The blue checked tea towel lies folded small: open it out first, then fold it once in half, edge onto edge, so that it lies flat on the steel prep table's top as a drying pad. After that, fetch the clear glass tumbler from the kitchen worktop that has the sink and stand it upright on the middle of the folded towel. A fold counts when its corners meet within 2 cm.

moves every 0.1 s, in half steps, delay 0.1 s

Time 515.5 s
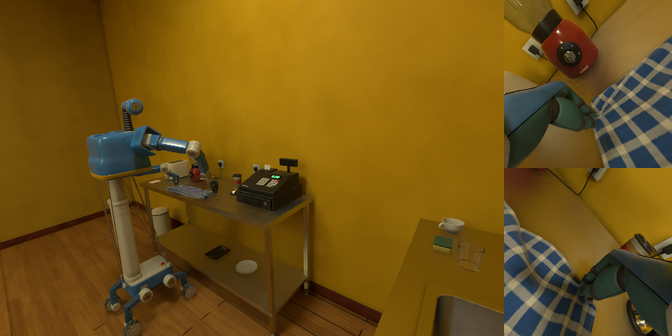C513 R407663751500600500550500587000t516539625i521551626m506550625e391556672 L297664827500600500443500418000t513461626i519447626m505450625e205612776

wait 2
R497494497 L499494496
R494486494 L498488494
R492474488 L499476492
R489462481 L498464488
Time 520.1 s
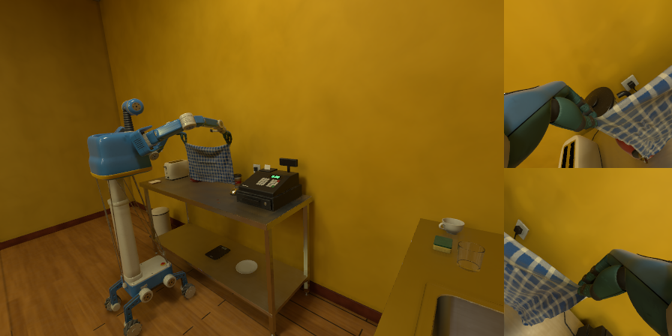C513 R445560767510598517553480583000t516539625i521551626m506550625e387506667 L328560841512598517447521418000t514460625i520447626m504450625e254579811

hold
hold
hold
hold
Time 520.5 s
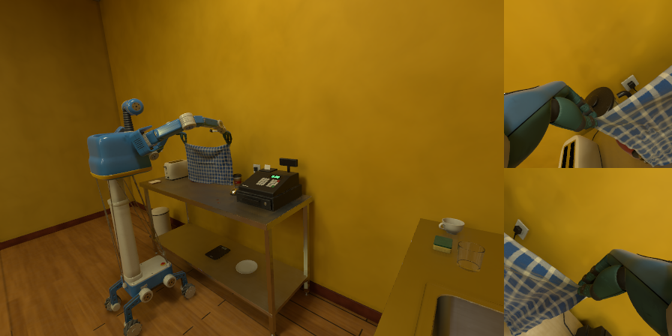C513 R445560767511598518553479582000t516539625i521551626m506550625e387506666 L328560841512598518447521418000t514460625i520447626m504450625e253579811

hold
hold
hold
hold
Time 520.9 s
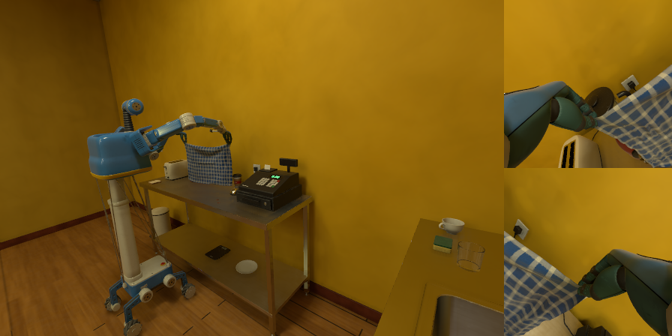C513 R445560767511598518553479582000t516539625i521551626m506550625e387506666 L328560841512598518447521418000t514460625i520447626m504450625e253579811

hold
hold
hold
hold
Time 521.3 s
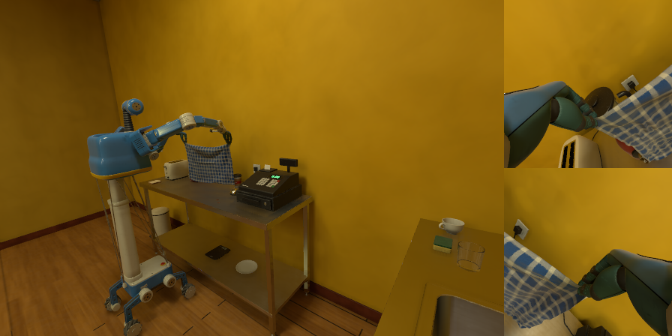C513 R445560767511598518553479582000t516539625i521551626m506550625e387506666 L328560841512598518447521418000t514460625i520447626m504450625e253579811

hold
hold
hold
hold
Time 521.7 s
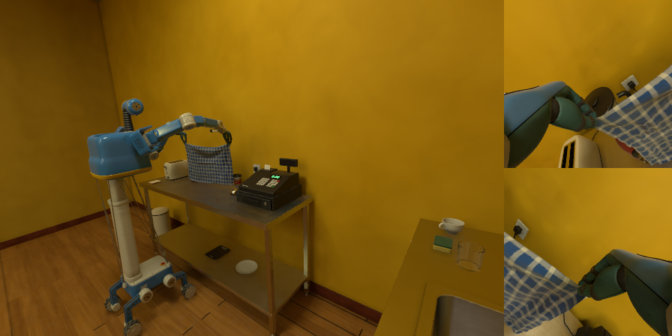C513 R445560767511598518553479582000t516539625i521551626m506550625e387506666 L328560841512598518447521418000t514460625i520447626m504450625e253579811

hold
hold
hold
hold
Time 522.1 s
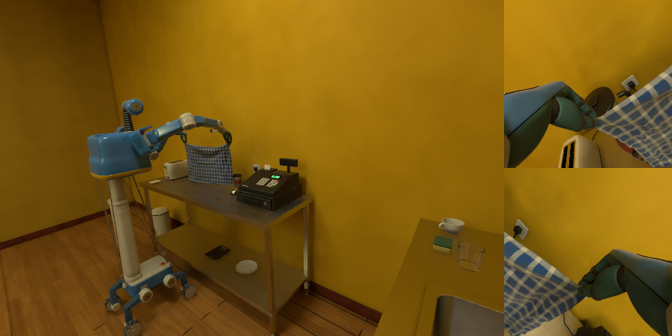C513 R445560767511598518553479582000t516539625i521551626m506550625e387506666 L328560841512598518447521418000t514460625i520447626m504450625e253579811

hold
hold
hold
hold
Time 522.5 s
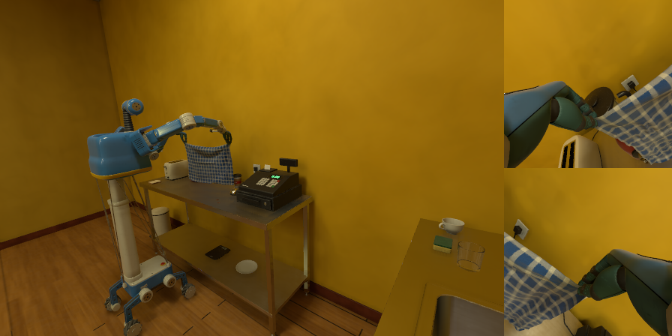C513 R445560767511598518553479582000t516539625i521551626m506550625e387506666 L328560841512598518447521418000t514460625i520447626m504450625e253579811

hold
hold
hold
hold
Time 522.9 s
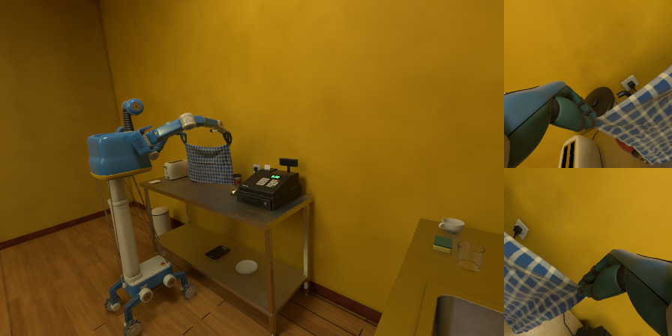C513 R445560767511598518553479582000t516539625i521551626m506550625e387506666 L328560841512598518447521418000t514460625i520447626m504450625e253579811

R497506497 L496508499
R495522493498500501500 L492524496
R494544487 L487546492499500503500
R489562481498500501500 L480564486497498503500
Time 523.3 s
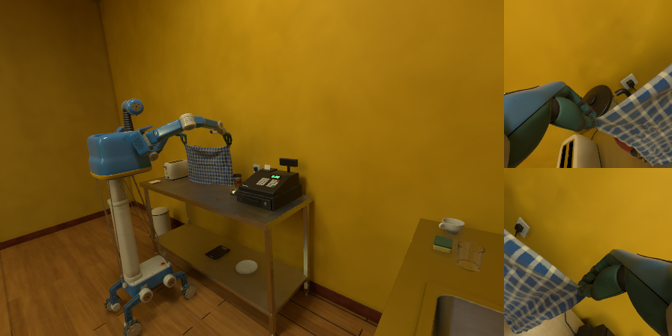C513 R445564766511598517553480583000t516539625i521551626m506550625e387507666 L327564840512598517447521418000t514460625i520447626m504450625e252581810

R480574467 L474576473497498503500
R474580454496500501500e500512477 L467582459497500503500
R465580442497500503500e498506469 L460580446496500501500e443556465
R456576435497500503500 L455578437496500501500
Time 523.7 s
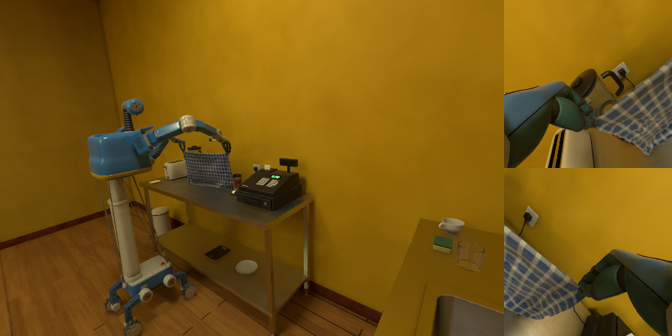C513 R441581759510598515553482583000t516539625i521551626m506550625e387510662 L322581834509598515447518417000t514460625i520447626m504450625e244592804

R453574432496500501500 L454576433495500504500
R453574432494500502500 L453576432
R454574433495500504500 L454576433496500501500
R456576433 L456576433494500502500
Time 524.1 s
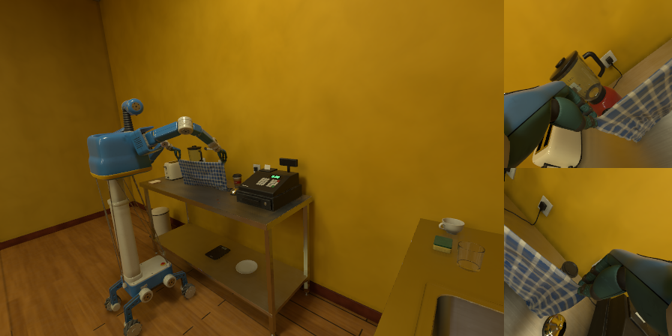C513 R432598744508599512553486583000t516539625i521551626m506550625e386513652 L312598819508599513447515416000t514460625i520447626m504450625e231604794

R456574433496500501500 L456576433495500504500
R455576431494500502500 L456576433495500504500
R456574433495500504500 L454574433495500504500
R454574433 L454576433e430512444
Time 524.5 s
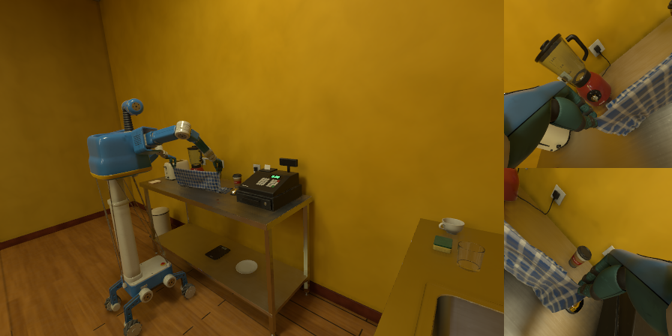C513 R422615729506599509554489584000t516539625i521551626m506550625e384520642 L303615804506599509447511416000t514460625i520447626m504450625e216611781

R454576433496498501500 L456576433496500501500e428506445
R455576431494500502500 L456578433494500502500e432502443
R456574435494500502500 L456576435494500502500e436496444
R457574437497500503500 L457574437495500504500
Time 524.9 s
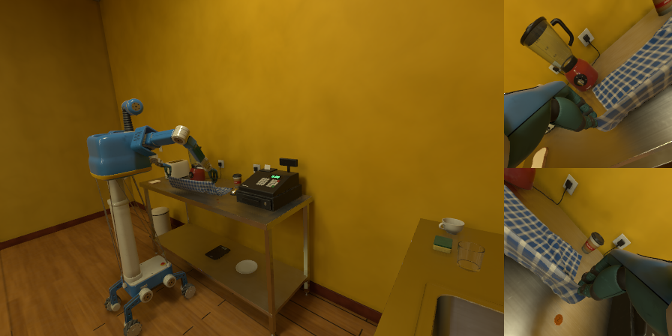C513 R413632714504600506554493584000t516539625i521551626m506550625e382527635 L294632790504600506447507416000t514460625i520447626m504450625e200613768

R460572440497500503500 L461570442495500504500
R463568443494500502500 L465568447494500502500
R468562450494500502500 L468562450494500502500
R469560454494500502500 L467560454
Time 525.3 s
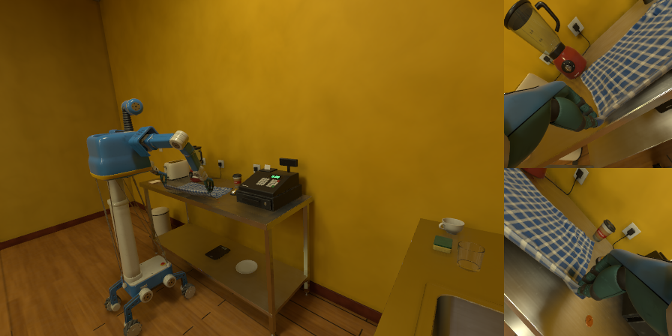C513 R405648702502600503554497584000t516539625i521551626m506550625e380535630 L286648777502600503447503415000t514460625i520447626m504450625e189611757

R470552455 L468552456497500503500e472488474
R470542455496500501500 L470544455
R471530459 L471532459496500501500
R475518464e492508488 L476518466
